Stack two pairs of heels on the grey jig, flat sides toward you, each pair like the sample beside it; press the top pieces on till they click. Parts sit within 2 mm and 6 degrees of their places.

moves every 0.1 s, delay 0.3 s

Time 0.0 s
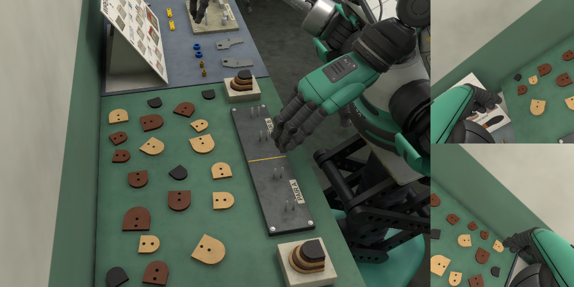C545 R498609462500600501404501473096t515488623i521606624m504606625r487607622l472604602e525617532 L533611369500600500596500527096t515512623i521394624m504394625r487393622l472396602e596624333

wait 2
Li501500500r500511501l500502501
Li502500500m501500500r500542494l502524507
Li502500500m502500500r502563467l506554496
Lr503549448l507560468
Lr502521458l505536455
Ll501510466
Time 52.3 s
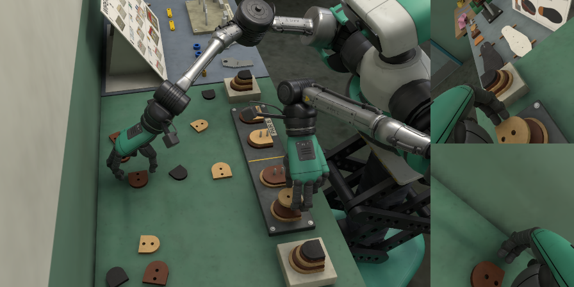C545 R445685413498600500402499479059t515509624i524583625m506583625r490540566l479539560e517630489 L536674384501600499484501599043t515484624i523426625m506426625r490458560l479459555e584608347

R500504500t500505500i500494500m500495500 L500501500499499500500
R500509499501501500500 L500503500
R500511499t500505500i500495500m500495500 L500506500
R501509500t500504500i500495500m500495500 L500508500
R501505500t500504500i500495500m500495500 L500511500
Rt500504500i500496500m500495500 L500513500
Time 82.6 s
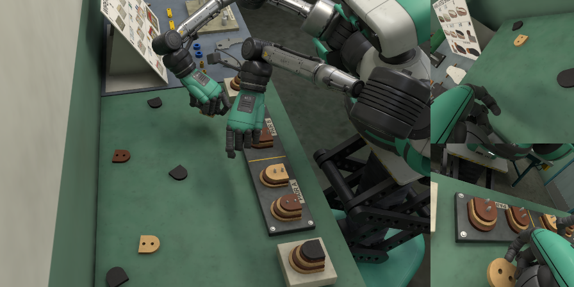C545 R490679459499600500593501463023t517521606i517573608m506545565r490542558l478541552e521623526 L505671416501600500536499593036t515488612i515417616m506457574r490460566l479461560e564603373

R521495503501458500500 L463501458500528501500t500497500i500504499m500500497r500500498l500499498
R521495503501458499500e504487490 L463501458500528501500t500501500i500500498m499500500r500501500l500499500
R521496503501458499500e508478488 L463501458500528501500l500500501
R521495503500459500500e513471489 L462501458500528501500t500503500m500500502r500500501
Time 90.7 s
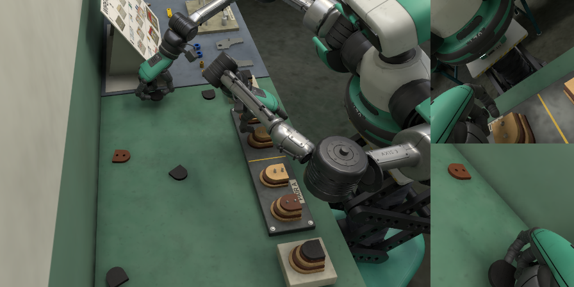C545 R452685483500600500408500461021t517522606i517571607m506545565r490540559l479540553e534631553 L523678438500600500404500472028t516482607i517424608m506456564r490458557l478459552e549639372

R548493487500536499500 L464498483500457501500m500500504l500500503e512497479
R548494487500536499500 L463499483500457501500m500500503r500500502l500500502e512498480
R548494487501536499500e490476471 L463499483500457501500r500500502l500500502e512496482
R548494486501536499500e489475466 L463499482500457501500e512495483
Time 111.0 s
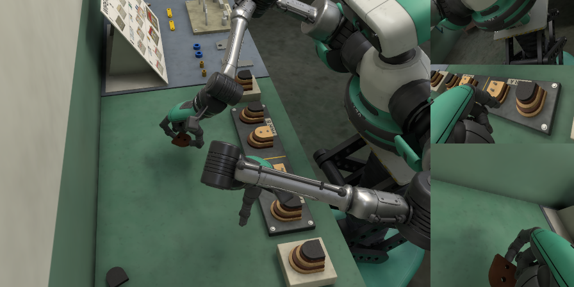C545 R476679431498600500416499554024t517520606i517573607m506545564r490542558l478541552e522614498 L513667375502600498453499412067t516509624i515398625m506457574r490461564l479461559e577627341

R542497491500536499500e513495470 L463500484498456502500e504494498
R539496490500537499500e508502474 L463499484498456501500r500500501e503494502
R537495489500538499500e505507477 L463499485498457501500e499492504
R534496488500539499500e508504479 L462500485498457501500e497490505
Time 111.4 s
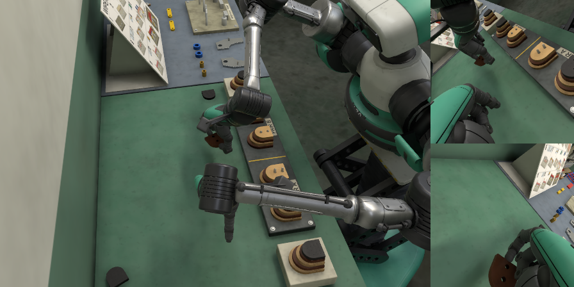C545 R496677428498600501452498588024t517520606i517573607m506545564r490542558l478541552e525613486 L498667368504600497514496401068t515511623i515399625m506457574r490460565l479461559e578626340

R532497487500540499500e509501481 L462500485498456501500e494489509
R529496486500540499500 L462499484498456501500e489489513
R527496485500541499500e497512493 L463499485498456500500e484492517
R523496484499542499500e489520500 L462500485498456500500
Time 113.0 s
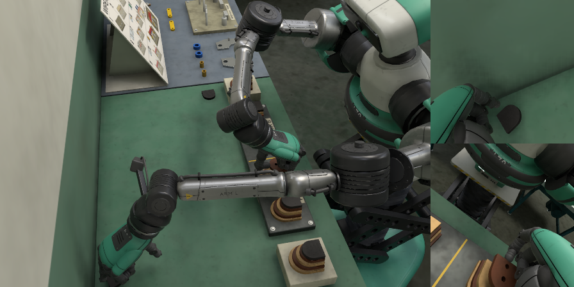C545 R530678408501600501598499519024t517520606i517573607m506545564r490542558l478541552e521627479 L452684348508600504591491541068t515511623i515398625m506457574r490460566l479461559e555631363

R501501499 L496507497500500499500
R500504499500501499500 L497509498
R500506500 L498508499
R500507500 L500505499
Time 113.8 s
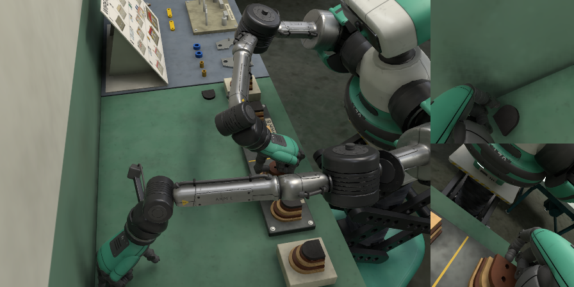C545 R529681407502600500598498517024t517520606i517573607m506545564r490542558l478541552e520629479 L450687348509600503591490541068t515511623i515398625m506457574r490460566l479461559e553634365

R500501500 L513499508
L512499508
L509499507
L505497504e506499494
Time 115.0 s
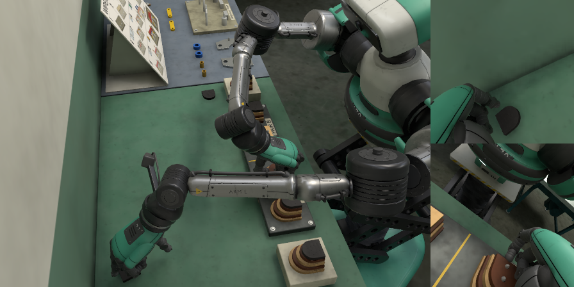C545 R529683407502600500598498517024t517520606i517573607m506545564r490542558l478541552e520630479 L457684352509600503591491541068t515511623i515398625m506457574r490460566l479461559e560628357

L490495497499496504500t500488501i500508501
L486503496497494505500t500487499i500511500
L485512496497494506500t500489495i500509497
L490516498498496504500t500489488i500509490
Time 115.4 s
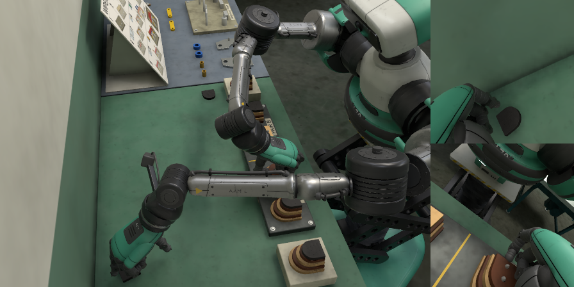C545 R529683407502600500598498517024t517520606i517573607m506545564r490542558l478541552e520630479 L456684352508600503590491542066t515509624i515399625m506457574r490460566l479461559e559628357

L496514498499498502500t500489485i500511483
L499508500t501493496i500503498r500500499
L500503500t500501500i500499499r500499500
Lt500500497i501501496
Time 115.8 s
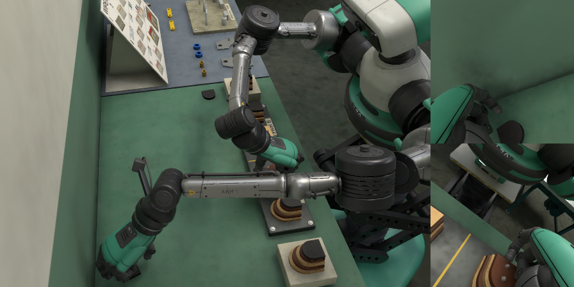C545 R529683407502600500598498517024t517520606i517573607m506545564r490542558l478541552e520630479 L450687350501600500587499549041t515492619i515414622m506457574r490460566l479461559e556631360

L501500500t499498497i500504496r500500499
Lt499496498i500504499m500500497r500500497l501500498
Lt500498497i500502496m500500501r500500501l500500501
L500504499t501499496i501502495l500500501
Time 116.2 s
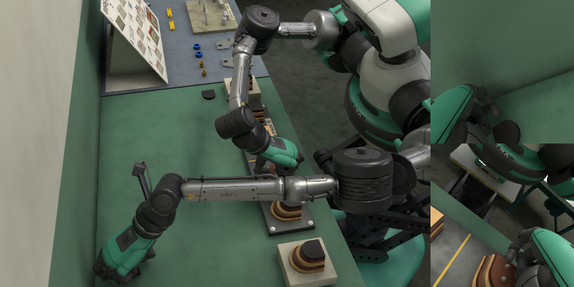C545 R529683407502600500598498517024t517520606i517573607m506545564r490542558l478541552e520630479 L450690350501600500587499549034t516486612i515419614m506457574r490460566l479461559e556632360

L501509498499501500500t501499497i501501496r500500502
L501510499t501496499i501503499
L500508500t501495500i501505500
Li500505500
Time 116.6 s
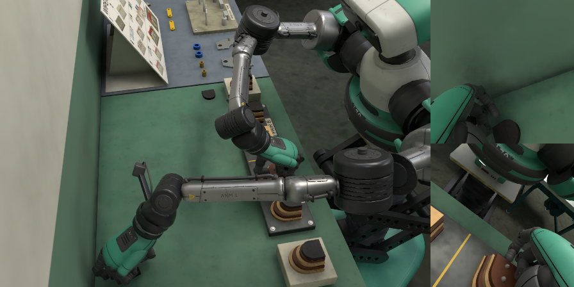C545 R529682407502600500598498517024t517520606i517573607m506545564r490542558l478541552e520630479 L450690350501600500587500549028t516483608i516423608m506457574r490460566l479461560e556632360

L500502500t500497500i500505500
Lt500502500i500501500
Lt500500499i501502499m500500498r500500498l500499499
Lt500498499m500500497r500500497l501500497
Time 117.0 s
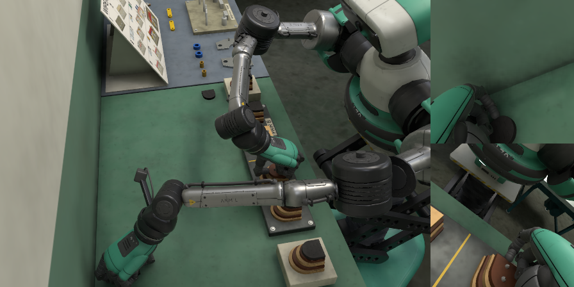C545 R529683407502600500598498517024t517520606i517573607m506545564r490542558l478541552e520630479 L450693350501600499587500549022t517479607i517428607m506457575r490460566l479461560e556634360

Lt500497499i500504499m500500497l501500497
Lt500497500m500500497r500500497l501500497
Lt500497500i500504500m500500497r500500497
Rt500503499i500497499r500501500 Lm500500497r500500497l500500498
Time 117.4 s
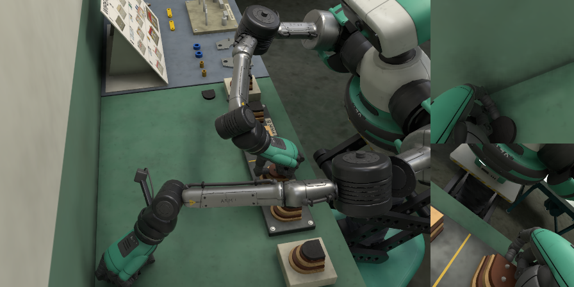C545 R529683407502600500598498517024t517520606i517573607m506545564r490542558l478541552e520630479 L450694350501600499587500549021t517479606i517429607m506457572r490460564l479461558e556634360

R500499500t500501500i500499500r500501500 Lm500500497r500500497l500500498
R500498501t500499500i500501500r500499500 L500500500
R499493504500498500500t500498500i500501500r500499500 L501495500m500500497r499499498l500499498
R496488509500495500500t498498500i500502500 L502487501500499500500
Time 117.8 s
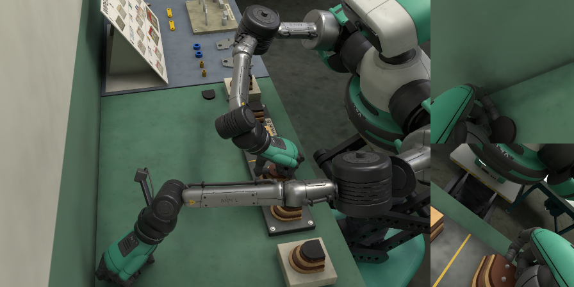C545 R529683407502600500598498517024t517520606i517574607m506545564r490542558l478541552e520630479 L450693350500600499587500549020t517478606i517429607m506457568r491460561l479461555e556634360

R490485521500488500500t499498500i500502500 L507476504500497500500
R484486535500481501500t499496502i499504502m500499504r500500503l500499502 L514471510500494500500m500499499r500499499l500499499
R478489548500474501500m500499507r500499504l501497503 L529473520501488500500
R473493556500469500500m500499507l501499505 L542479530500482500500
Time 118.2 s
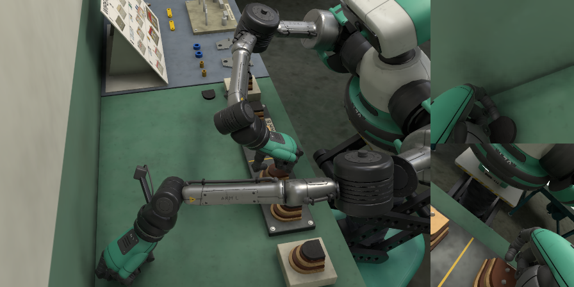C545 R528679410502600500597498522027t516518607i517576608m506545564r490541558l478541552e520629480 L451690350501600499587500549020t516478607i517429607m506457565r490459558l479460553e556633359

R471496559501467500500m500500505r500500502l500500504e497487532 L551486535500478500500e523475487
R471498559501467501500i500501500m500500503r500500502e505473533 L554491538500476499500e518483491
R472497559501467501500r500499503l500500502e511465534 L556493539501476499500e513483497
R472497559501467500500m500500501r500500502e513467536 L557493540501476499500e511481503
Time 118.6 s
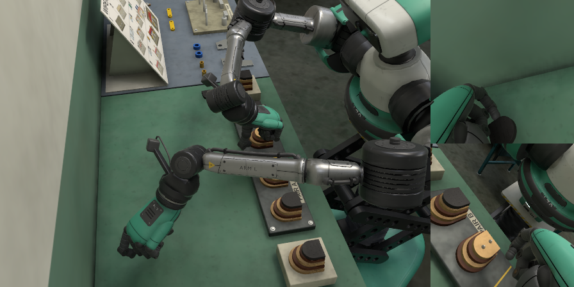C545 R517675433501600500578499562032t515514608i516579610m506543572r490540562l479539557e518625494 L467680361500600500573501569021t517478607i517429607m506456564r490458557l478459552e566619354

R472496560501467500500r500500502e518467536 L557493541501475498500e506482507
R471497560501467501500l501500501e521469537 L557494541501475498500e502484511
R471497560501467501500r500500501e520479543 L556494541501476498500e501485513
R472498559501467500500r500500501e516494550 L556494541501476498500e501482517
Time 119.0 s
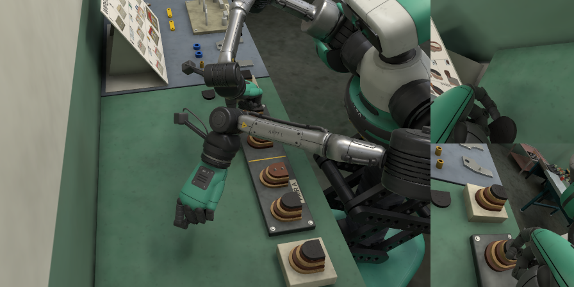C545 R505674457501600500542500591032t515514608i516580610m506543574r490540565l478539559e523612509 L490677377499600501545500589021t517478607i517429607m506456564r490458557l478459552e572612353

R472504558501468500500e513509556 L557494541501475498500e500482520
R473512554500470501500e512517555 L556494540500476498500e499483520
R482525538501479501500 L550500536500478498500e496489517
R491533520501488501500 L542505530501482498500e495493515
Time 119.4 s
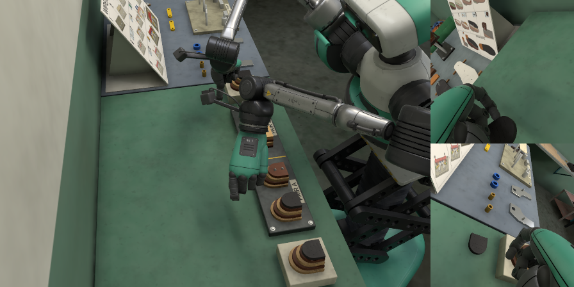C545 R495674479501600500502500600032t515514608i516580610m506543574r490540566l479539560e529607524 L510675392499600501516499599021t517478607i517429607m506456564r490458557l478459552e572607357

R496532507 L528511519501487498500
R499523501 L515512511501493499500
R500511500 L506509505501497499500
R500504500
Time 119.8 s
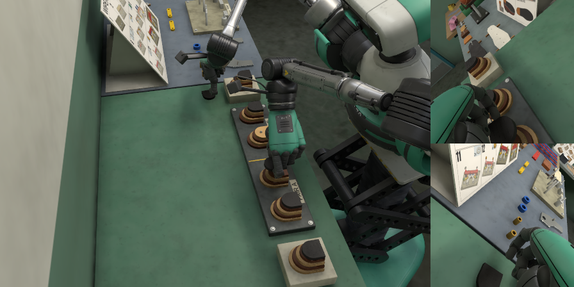C545 R489685493501600500476500597032t515514608i516580610m506543574r490540566l479539560e532614540 L529675405499600501487499599021t517478607i517429607m506456564r490458557l478459552e572601365

L501500501
hold
R501500500t501503498i500497498
R501505500t501505498i501495498 L500502499500500499500
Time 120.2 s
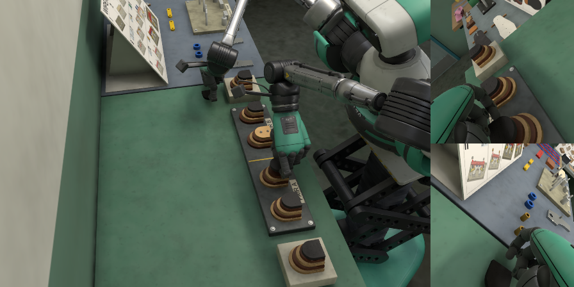C545 R488689493500600501476500597032t515514608i516580610m506543574r490540566l479539560e530616540 L532678407500600501483499599021t517478607i517429607m506456564r490458557l478459552e570601366

R501509499 L501504499
R501510499500500499500t501505500i501495500 L501506499
R500507500t501504500i501495500 L501507500
R500504500i500495500 L500507500
R500502500t500499500i500499500 L500505500
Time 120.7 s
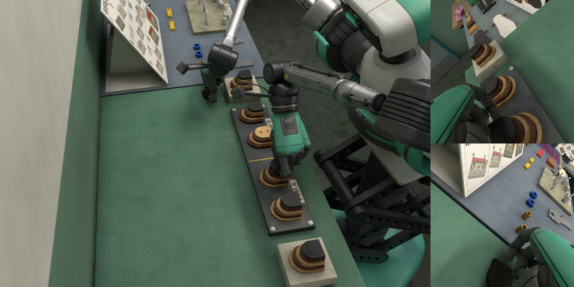C545 R489691492500600501476500597025t516519607i517575608m506543574r490540566l479539560e529617539 L532679407501600501483499599021t517478607i517429607m506456564r490458557l478459552e569602366

Rt499501499i500497499m500500498r500501498l500500498 L500506500
Rt499502499m500500497r500500497 L500507500
Rt500504499i500496499m500500497r500500497l500500497 L500507500501501499500
Rm500500497r500500497 L500506500
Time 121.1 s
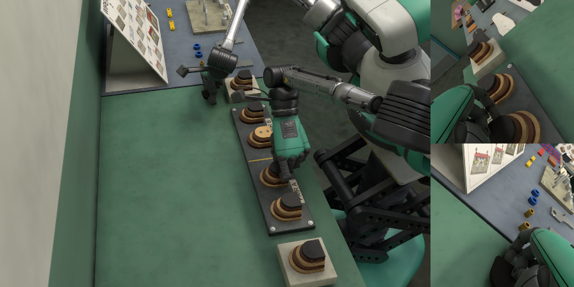C545 R489693492501600501476500597022t517520607i517572607m506543574r490540566l479539560e529617539 L532681407501600501483499598021t517478606i517429607m506456564r490458557l478459552e569603366

Rm500500497r500500497l501500498 L500503500
Rm500500497r500500497l501501498 L500500500
Rm500500497r500500497l500501498 L500497500
L500496500500500500500
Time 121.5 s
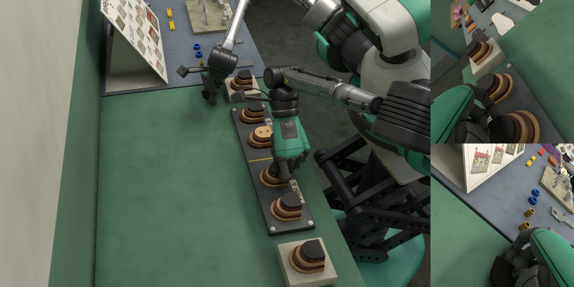C545 R489693492501600501476500597021t516521606i517571607m506543570r490540562l479539557e529617539 L532682407501600501483499599021t517478606i517429606m506456564r490458557l478459552e569603366

Rm500501498r500501498l500500498 L500496500
hold
hold
Rm500500499r500502499l500501499 Lt500496499i501505499r500499500
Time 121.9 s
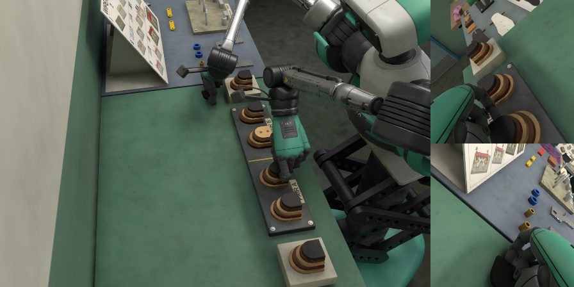C545 R489693492501600501476500597021t516521606i517572607m506543566r490540559l479540554e529617539 L532681407501600502483499599021t517478607i517429607m506456564r490458557l478459552e569603366

Lt500497499i501504499
R500496500 Lt500499500i500501500r499500500
R500489499 L500497501t500501500i500499500r500501500
R502479496500503500500 L500491501t500502500i500498500
R507473491500508500500 L500483499500501500500t500503500
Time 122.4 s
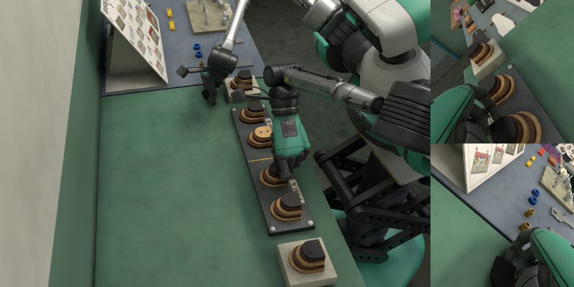C545 R489693492501600501476500597022t516521606i517572607m506544565r490542557l478541552e529617539 L532680407501600502483499599021t517478607i517430608m506456564r490458557l478459552e569603366

R514473481500518501500 L498473492500507500500t499505500i499495499m500500502r500500502l500500502
R520476470500527501500e493486469 L495465484500515500500t498509506i498490505m500501506
R526482462500534500500e491487461 L491465473500526500500t499510510i499492508m500500506r500501506l501502505e530496473
R529486457500539499500e491490459 L487469463499534501500i499494508m500500506e537503463
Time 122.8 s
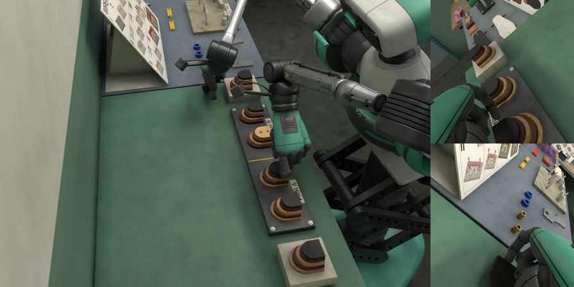C545 R490685491501600500481500598022t516521606i517572607m506544565r490543557l478541552e530615538 L532677407501600502484499599024t517480607i517428608m506456564r490459558l478459552e570602365

R531489455500541499500e492494462 L486474458499539501500t499503504i499496505m500500504r500501505l500500503e541512457
R531490455500541500500e495495466 L486476458499541501500i500497502m500500503r500500502l500500502e543521456
R531490455500541500500e498496472 L485478458499541501500r500500502l500500502e540534456
R531490455500542499500e500496477 L485478458499541501500e535545458
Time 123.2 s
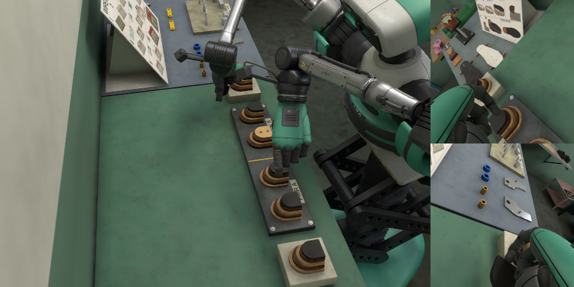C545 R501677474500600501533500594022t516521606i517572607m506544565r490543557l478541552e526609520 L527662395501600501525498597040t516491616i515417617m506456572r490460564l479461557e587602350

R530491455499542499500e502495482 L485479457499541501500e532546466
R529494457499540499500e503494487 L485480457499540501500
R526503463499535499500 L487486461500536501500
R521511471499528499500 L489492468500531501500
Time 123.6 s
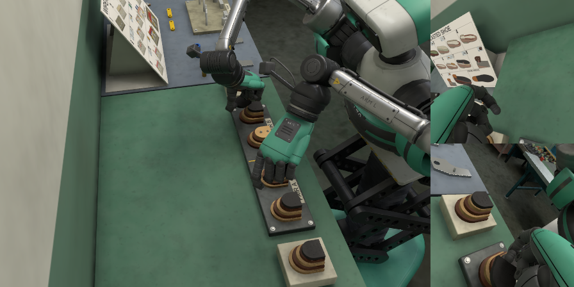C545 R512673458500600502575499566022t517521606i517572607m506544565r490543557l478541552e526608511 L522654380502600501570498572041t515491617i515415618m506456574r490460566l479461559e598613337

R512516483499517499500 L492502479500522501500
R505516493499508500500 L495509488500512501500
R502511498499503500500 L498507496500505501500
hold
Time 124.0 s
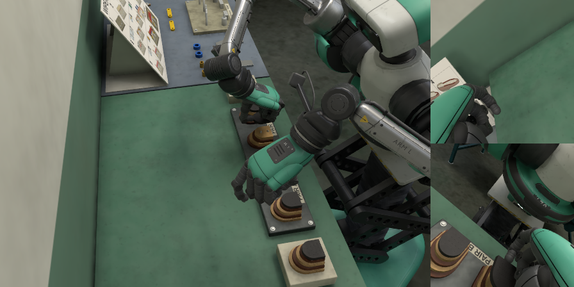C545 R523673442500600502597499522022t517521606i517572607m506544565r490543557l478541552e526606506 L516647364501600500596499528041t514491617i515414618m506456574r490460566l478461559e609626329

hold
L500500500
hold
hold
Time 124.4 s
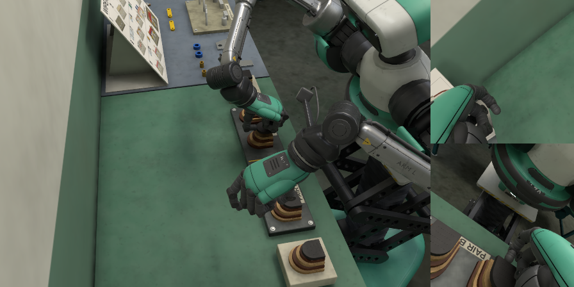C545 R524678440501600501599499515022t517521606i517572607m506544565r490543557l478541552e525607506 L515650361500600500599500516041t514491617i515414618m506456574r490460566l478461559e611629328

hold
L500500500
hold
hold
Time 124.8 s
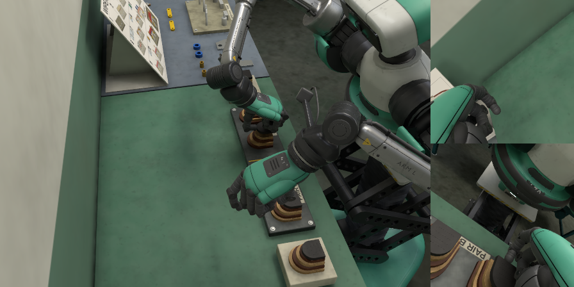C545 R524678440501600501599499515022t517521606i517572607m506544565r490543557l478541552e525607506 L515650361500600500599500517041t514491617i515414618m506456574r490460566l478461559e611629328

R500501500
R500502500499500499500
R500504500
R500506500
R500507500
R500506500
R500505500
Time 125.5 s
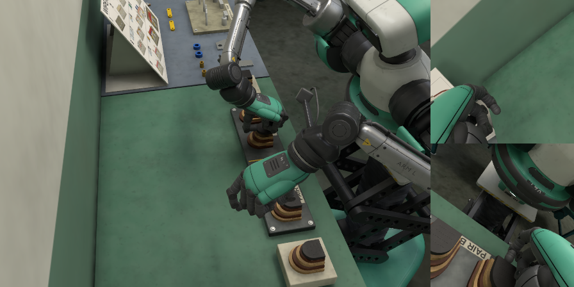C545 R524679440502600500599498515022t517521606i517572607m506544565r490543557l478541552e525608506 L515650361500600500599500517041t514491617i515414618m506456574r490460566l478461559e611629328

R500506500
hold
hold
R500502501
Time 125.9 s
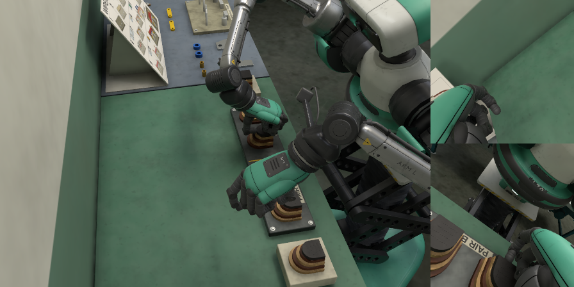C545 R524681440501600500599499515021t517522605i517572607m506544565r490543557l478541552e524609506 L515650361500600500599500517041t514491617i515414618m506456574r490460566l478461559e611629328

R500499501
R500496500
R500495500
R500495500
hold
Rt500503499i501495499
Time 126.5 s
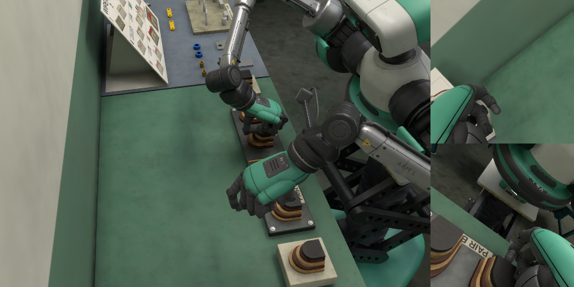C545 R524680440502600500599498515022t517522606i517572607m506544565r490543557l478541552e525609506 L515650361500600500599500517041t514491617i515414618m506456574r490460566l478461559e611629328

hold
Rt500502499i500496499
Rt500501500i500499500
R500498500t500499500i500501500
R499493501500501500500t500498500i500502500
R497487502500504500500t500497500i500502500
R492481503500512500500t499495501i499506500m500499503r500499502l500499502
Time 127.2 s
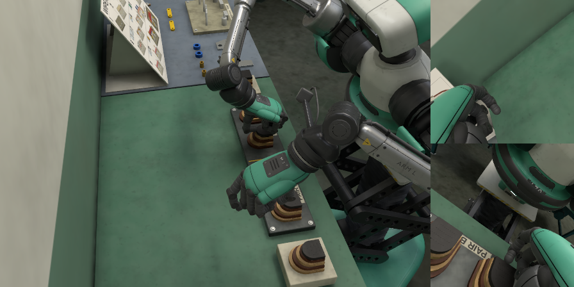C545 R524679440502600500599498515021t517522606i517572608m506544565r490543557l478541552e525608506 L515650361500600500599500517041t514491617i515414618m506456574r490460566l478461559e611629328

R486477505500521500500t498490508i498510508m500500506r500498504l501498503
R479477508500529501500t499491509i499510510m500500506r500497504l500499502e503500528
R476478509500535501500m500500506r500498504l501498503e501507535
R474479510500538500500t499498503l501498503e503507535
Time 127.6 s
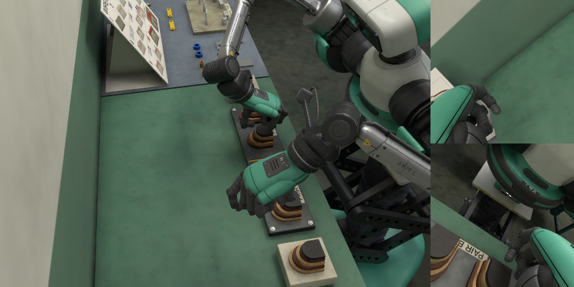C545 R523674440502600500600498508026t516518607i516575608m506544565r490542558l478541552e526607509 L515650361500600500599500517041t514491617i515414618m506456574r490460566l478461559e611629328

R473480510500538500500t500499502r500500502e506507534
R473480510500538500500m500500501r500500502l500500502e507507532
R473480510500538500500e508507531
R474480510500538501500r500500502e509506528
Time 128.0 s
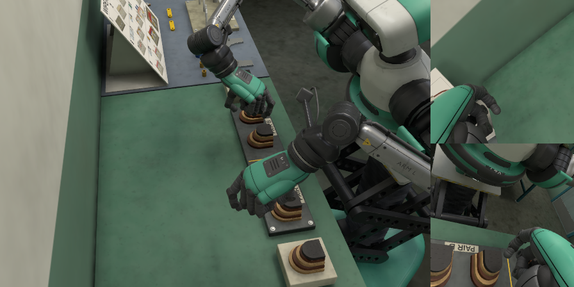C545 R513665444501600500592499461040t515509616i515585618m506543573r491539563l479538557e527608522 L515650361500600500599500517041t514491617i515414618m506456574r490460566l478461559e611629328

R475482509500537501500r500501501l500501501e509506525
R477489508500534500500e508507521
R480495507500528500500e506506516
R488504505501518501500e503507511
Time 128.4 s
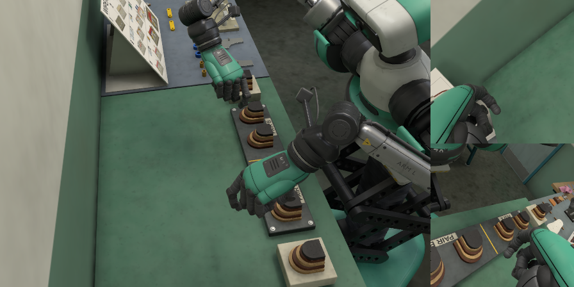C545 R500656448500600500552500415041t515509617i515585618m506543574r491539565l479538559e531612537 L515650361500600500599500517041t514491617i515414618m506456574r490460566l478461559e611629328

R494508502500510501500e500507507
R498507500
R500502500500501500500
hold
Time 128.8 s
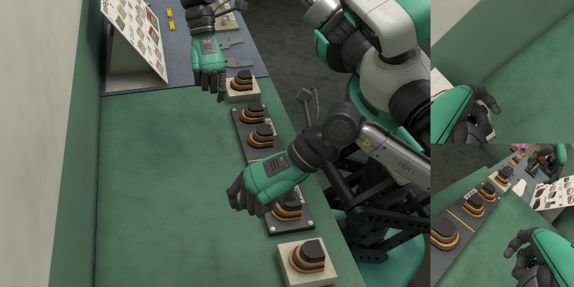C545 R493655451500600500522500402041t515509617i515585618m506543574r491540566l479539559e533614541 L515650361500600500599500517041t514491617i515414618m506456574r490460566l478461559e611629328

hold
hold
hold
hold
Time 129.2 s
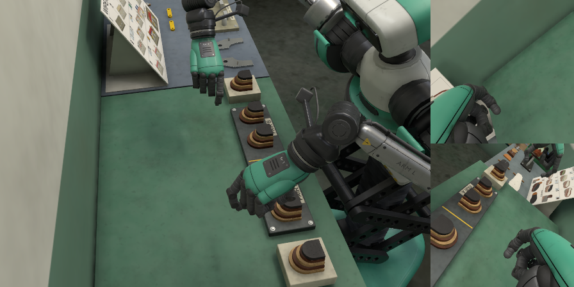C545 R493657451500600500518500402041t515509617i515585618m506543574r491540566l479539559e532615542 L515650361500600500599500517041t514491617i515414618m506456574r490460566l478461559e611629328

hold
hold
hold
hold
